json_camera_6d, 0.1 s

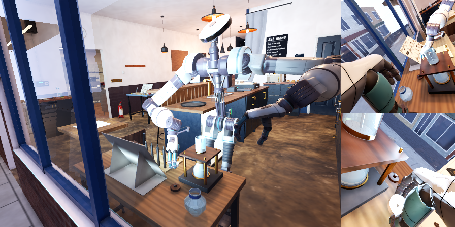R 23 306 1108, 5 98 20, -23 20 -95, 50, tips 22 24 153, 33 94 154, 9 94 154. L 332 103 756, -20 94 27, 96 25 -14, 68, tips 21 -14 153, 34 -102 155, 9 -102 154. Base. Camera 1338, -6 -97 -22
{"right": {"position": [0.023, 0.306, 1.108], "rotation": [0.971, 0.000, -0.240, -0.235, 0.204, -0.950], "gripper": 0.050, "thumb": [0.022, 0.024, 0.153], "index": [0.033, 0.094, 0.154], "middle": [0.009, 0.094, 0.154]}, "left": {"position": [0.332, 0.103, 0.756], "rotation": [0.198, -0.230, 0.953, 0.959, 0.246, -0.140], "gripper": 0.068, "thumb": [0.021, -0.014, 0.153], "index": [0.034, -0.102, 0.155], "middle": [0.009, -0.102, 0.154]}, "base": [0.000, 0.000, 0.000]}

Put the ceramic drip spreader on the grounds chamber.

{"right": {"position": [0.024, 0.255, 1.096], "rotation": [0.972, -0.002, -0.236, -0.230, 0.206, -0.951], "gripper": 0.035, "thumb": [0.022, 0.035, 0.151], "index": [0.033, 0.088, 0.153], "middle": [0.009, 0.088, 0.153]}, "left": {"position": [0.332, 0.104, 0.756], "rotation": [0.198, -0.231, 0.953, 0.959, 0.245, -0.140], "gripper": 0.068, "thumb": [0.021, -0.014, 0.153], "index": [0.034, -0.102, 0.155], "middle": [0.009, -0.102, 0.154]}, "base": [0.000, 0.000, 0.000]}
